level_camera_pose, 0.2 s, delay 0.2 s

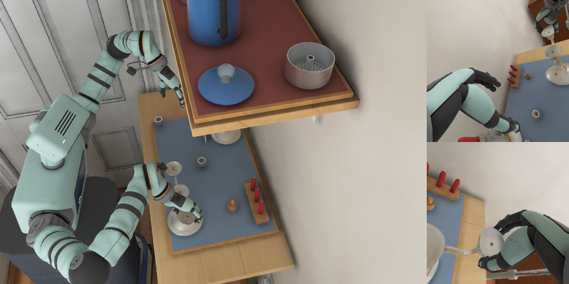R -107 1045 560, 2 100 0, 93 -2 -38, 53, tips 13 7 104, 20 73 105, 5 72 105. L -153 879 895, -1 100 0, -85 0 52, 68, tips 13 1 104, 20 -79 105, 5 -79 105. Base. Camera 1273, -2 78 63, 100 3 0
R473761390502600500593498462053t500500500i500500500m500500500 L462720474499600500415500552068t500500500i500500500m500500500 B500500500

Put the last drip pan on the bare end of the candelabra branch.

R473765390502600500593498462049t500503500i500499500m500498500 L462720474499600500415500552067m500499500
